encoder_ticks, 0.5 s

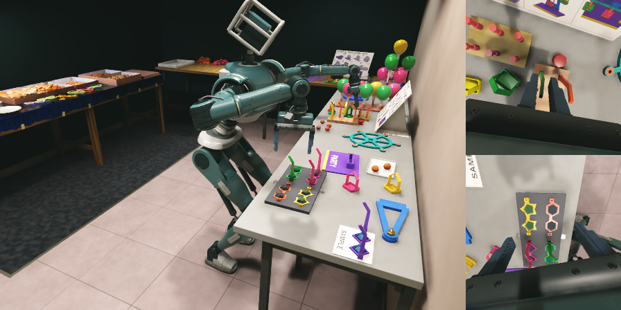R joints 112 82 -93 116 -79 106 110, 356 -386 920, 0 0 -100, -97 -24 0, 100. L joints 83 75 -79 53 91 -78 -20, 468 661 819, 25 1 -97, 5 -100 0, 19. Torso joints 246. Base. Camera 594 -1356 1349, -39 82 -42, 90 43 1
3322,2985,990,3363,1147,3249,3304,100,2988,2907,1146,2650,3088,1161,1820,19,246,0,0,2048

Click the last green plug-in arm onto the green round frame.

3322,2985,990,3363,1147,3249,3304,100,2934,2905,1141,2650,3113,1214,1816,19,246,0,0,2048
